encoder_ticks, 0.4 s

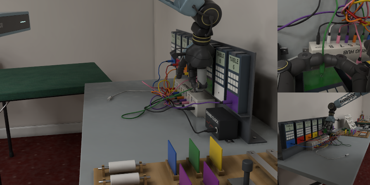R joints 38 78 55 72 -45 60 -88, 852 -53 110, -6 30 -95, -20 93 31, 0, tips 0 -13 158, 30 95 176, 0 8 161, -30 95 176. Torso joints 629. Base. Camera 705 -1193 411, -5 96 -27, 100 4 -3
2475,2933,2678,2865,1541,2731,1050,0,0,-13,158,30,95,176,0,8,161,-30,95,176,629,0,0,2048

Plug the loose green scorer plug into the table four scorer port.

2468,2939,2676,2853,1541,2729,1047,0,0,2,149,30,95,176,0,-16,145,-30,95,176,629,0,0,2048
